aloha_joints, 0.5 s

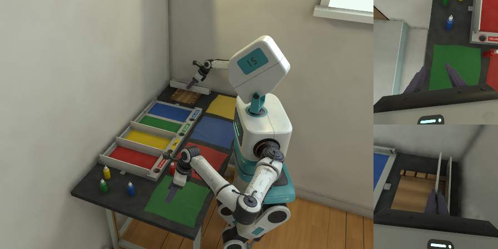R joints 71 104 -89 63 116 -43 -24, 335 -822 868, 52 -25 -82, -43 -90 1, 5. L joints 100 62 -88 119 -95 84 -134, 474 254 959, 34 -6 -94, -18 -98 0, 64. Torso joints 306. Base. Camera 455 1217 2058, -4 -80 -60, -100 5 1
[1.747, 1.091, -1.530, 2.071, -1.658, 1.467, -2.332, 0.50, 1.234, 1.816, -1.562, 1.108, 2.033, -0.745, -0.426, 0.04, 0.306, 0.000, 0.000, 0.000]

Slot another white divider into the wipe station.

[1.752, 1.089, -1.527, 2.069, -1.653, 1.472, -2.333, 0.50, 1.189, 1.881, -1.388, 1.347, 1.799, -0.814, -0.128, 0.00, 0.303, 0.000, 0.000, 0.000]
